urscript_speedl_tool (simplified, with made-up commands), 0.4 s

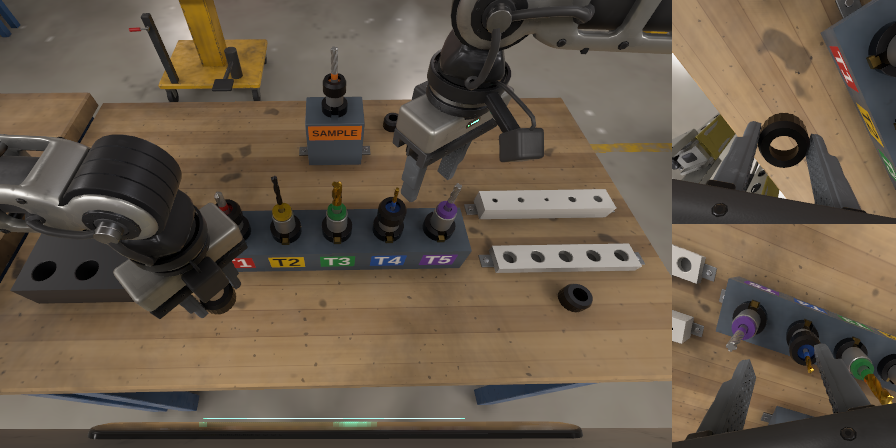R 118 319 273, 0 100 0, -82 0 -57, 54. L -153 398 152, 0 100 0, 68 0 73, 41. Base. Head 0 57. Camera 518, 0 84 54, 100 0 0

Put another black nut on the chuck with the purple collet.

right: speedl(in_tool([0.079, -0.057, 0.008, 0.00, 0.00, -0.71]), a=5)
right: rq_move(131)
left: speedl(in_tool([0.026, 0.114, -0.126, 0.00, 0.00, -0.72]), a=5)
left: rq_move(183)
set_base([0.000, 0.000, 0.000])
set_head([0.00, 0.00])
